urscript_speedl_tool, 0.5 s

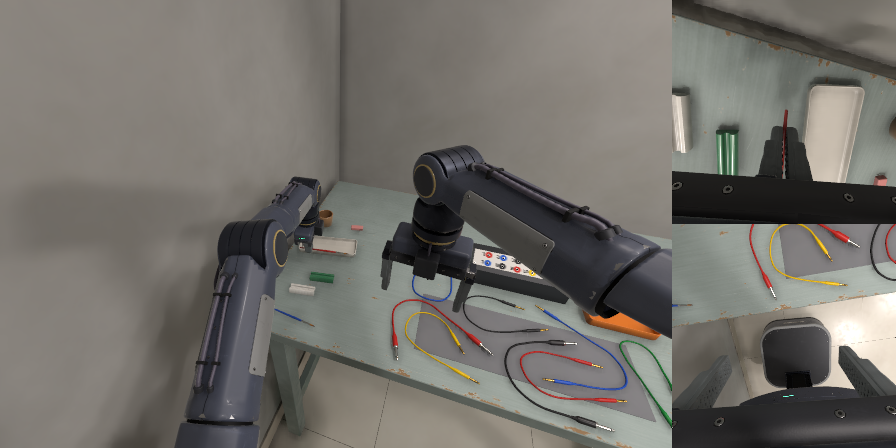R 144 421 363, 0 100 0, 92 0 -40, 110. L -81 637 723, -1 98 18, 18 -17 97, 3. Camera 701, 0 61 80, 100 0 0

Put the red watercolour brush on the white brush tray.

speedl(in_tool([0.001, 0.000, 0.000, 0.00, 0.00, 0.00]), a=5) # right
rq_move(0) # right
speedl(in_tool([0.002, 0.111, 0.052, -0.36, 0.05, -0.05]), a=5) # left
rq_move(255) # left
